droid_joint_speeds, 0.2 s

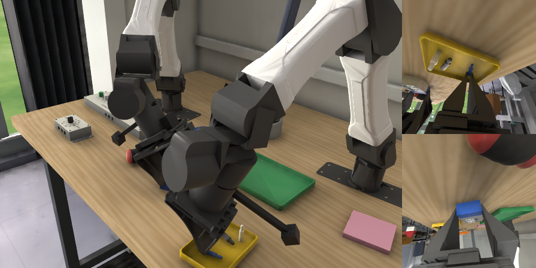R joints 36 23 101 42 58 -65, 350 -20 21, -15 55 -82, -97 -26 0, 50. L joints 13 26 96 45 68 -59, 450 177 18, 11 -42 -90, 97 26 0, 7. Camera 783 451 445, -67 -58 -46, -66 75 2

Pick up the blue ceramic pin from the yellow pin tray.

[0.00, 0.00, 0.00, 0.00, 0.07, 0.00, 0.14, 0.00, 0.00, -0.01, 0.03, 0.00, 0.00, 0.97]
